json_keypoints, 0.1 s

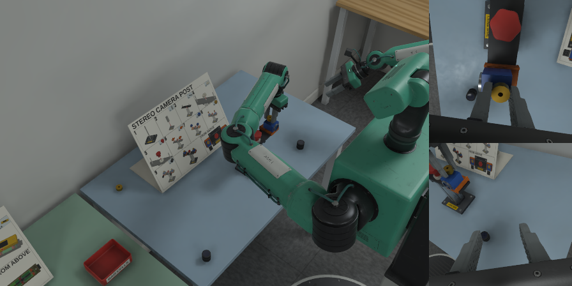R 472 -445 258, 59 46 -67, 61 -79 0, 54. L 574 -208 209, 0 0 -100, 100 -9 0, 24. Base. Camera -154 943 1444, 46 -53 -71, -75 -66 0
{"right": {"points": [401.1, -499.8, 338.2, 449.0, -415.9, 258.1, 494.2, -474.0, 258.1]}, "left": {"points": [573.8, -208.6, 329.0, 595.8, -210.1, 209.0, 551.6, -206.1, 209.1]}, "base": [0.0, 0.0, 0.000]}

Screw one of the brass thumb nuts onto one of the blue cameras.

{"right": {"points": [401.5, -499.8, 338.2, 449.3, -415.9, 258.0, 494.6, -474.0, 258.1]}, "left": {"points": [574.1, -209.0, 327.0, 582.7, -213.4, 207.0, 565.5, -203.2, 207.0]}}
